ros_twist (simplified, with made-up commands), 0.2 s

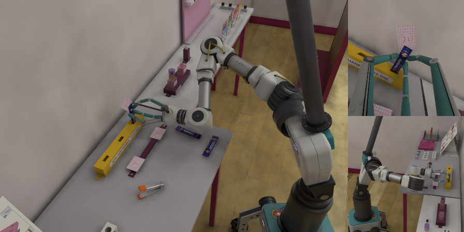R 723 -279 103, 92 -38 -11, -38 -92 0, 22, tips 0 -30 201, 10 4 198, -10 4 199. Base. Camera 550 690 947, 1 -74 -68, -100 3 -4

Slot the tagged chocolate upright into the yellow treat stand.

twist: {linear: {x: 0.001, y: -0.003, z: -0.022}, angular: {x: 0.00, y: 0.00, z: 0.00}}
gripper: {position: 0.007}
thumb: {thumb_x: 0.000, thumb_y: 0.000, thumb_z: 0.000}
index: {index_x: 0.000, index_y: 0.000, index_z: 0.000}
middle: {middle_x: 0.000, middle_y: 0.000, middle_z: 0.000}
cmd_vel: {linear: {x: 0.000, y: 0.000}, angular: {z: 0.00}}
